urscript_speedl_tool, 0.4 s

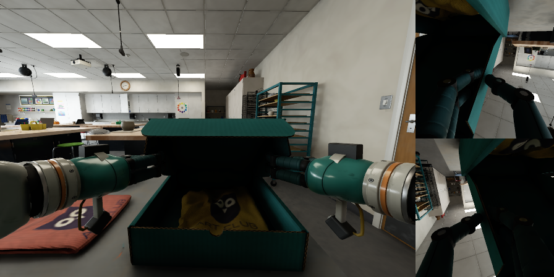R 147 89 290, -34 9 94, -94 0 -34, 2, tips 0 -12 144, 12 8 146, -12 8 146. L -115 88 296, 39 8 92, -92 0 39, 0, tips 0 8 145, 12 -7 146, -12 -8 147. Base. Head -3 8. Camera 240, 0 14 99, 100 0 0

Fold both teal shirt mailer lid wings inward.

speedl(in_tool([0.001, -0.004, -0.009, 0.00, 0.00, 0.00]), a=5) # right
rq_move(210) # right
set_thumb([0.000, -0.019, 0.003]) # right
set_index([0.000, 0.023, 0.000]) # right
set_middle([0.000, 0.023, 0.000]) # right
speedl(in_tool([0.000, 0.000, 0.000, 0.00, 0.00, 0.00]), a=5) # left
rq_move(255) # left
set_thumb([0.000, 0.002, 0.002]) # left
set_index([0.000, 0.000, 0.000]) # left
set_middle([0.000, 0.003, -0.003]) # left
set_base([0.000, 0.000, 0.000])
set_head([0.00, 0.00])
